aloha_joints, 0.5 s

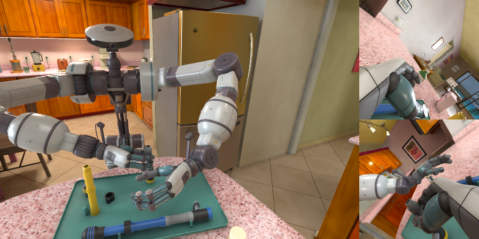R joints 107 38 -118 124 140 19 22, 517 163 141, -30 91 -30, 95 31 1, 20, tips 22 37 153, 29 77 154, 6 78 154. L joints -52 133 31 100 69 35 109, 723 133 167, -10 -97 -20, -99 10 1, 63, tips 22 -16 153, 30 -99 154, 6 -100 154. Torso joints 544. Camera 1204 165 585, -91 17 -38, 17 98 2
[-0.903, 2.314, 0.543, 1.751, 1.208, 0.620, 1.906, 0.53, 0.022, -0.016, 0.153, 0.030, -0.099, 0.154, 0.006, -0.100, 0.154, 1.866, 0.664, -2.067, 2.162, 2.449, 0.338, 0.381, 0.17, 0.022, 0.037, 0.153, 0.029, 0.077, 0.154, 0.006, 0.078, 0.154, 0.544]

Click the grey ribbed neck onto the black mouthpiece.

[-0.903, 2.315, 0.544, 1.751, 1.208, 0.619, 1.906, 0.54, 0.022, -0.015, 0.153, 0.030, -0.100, 0.154, 0.006, -0.100, 0.154, 1.864, 0.655, -2.082, 2.162, 2.441, 0.358, 0.361, 0.04, 0.025, 0.069, 0.141, 0.029, 0.056, 0.146, 0.007, 0.066, 0.149, 0.543]
